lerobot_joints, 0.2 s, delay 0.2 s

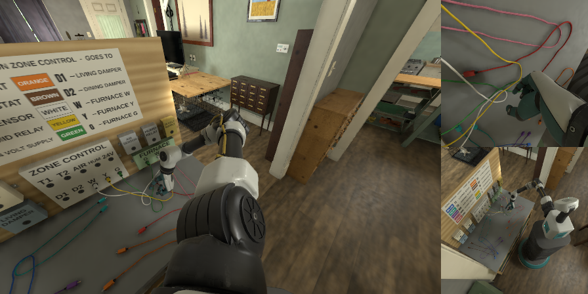R joints -39 86 82 -58 41 -46, 367 -481 930, 78 35 -52, -56 2 -83, 17, tips 15 25 124, 15 70 125, 6 43 74, -10 40 66, -21 39 59. Torso joints 439. Base. Head -83 39. Camera 1 -92 1553, 9 -77 -63, -99 -12 0
{"j1.pos": -39.4, "j2.pos": 85.6, "j3.pos": 82.3, "j4.pos": -57.6, "j5.pos": 40.5, "j6.pos": -46.1, "grip.pos": 18, "thumb_x.pos": 14.7, "thumb_y.pos": 24.6, "thumb_z.pos": 124.3, "index_x.pos": 14.9, "index_y.pos": 69.6, "index_z.pos": 125.4, "middle_x.pos": 6.2, "middle_y.pos": 43.2, "middle_z.pos": 74.1, "ring_x.pos": -10.1, "ring_y.pos": 39.9, "ring_z.pos": 66.1, "little_x.pos": -21.2, "little_y.pos": 39.4, "little_z.pos": 59.3, "t1.pos": 439.2, "forward.pos": 0.0, "left.pos": 0.0, "turn_left.pos": 0.0, "pan.pos": -83.2, "tilt.pos": 39.1}

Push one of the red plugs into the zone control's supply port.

{"j1.pos": -35.9, "j2.pos": 79.9, "j3.pos": 88.9, "j4.pos": -50.7, "j5.pos": 41.7, "j6.pos": -41.9, "grip.pos": 18, "thumb_x.pos": 14.2, "thumb_y.pos": 24.4, "thumb_z.pos": 124.5, "index_x.pos": 14.7, "index_y.pos": 69.2, "index_z.pos": 125.4, "middle_x.pos": 6.2, "middle_y.pos": 43.5, "middle_z.pos": 73.7, "ring_x.pos": -9.8, "ring_y.pos": 39.8, "ring_z.pos": 65.3, "little_x.pos": -21.6, "little_y.pos": 39.3, "little_z.pos": 59.5, "t1.pos": 440.4, "forward.pos": 0.0, "left.pos": 0.0, "turn_left.pos": 0.0, "pan.pos": -83.0, "tilt.pos": 39.1}
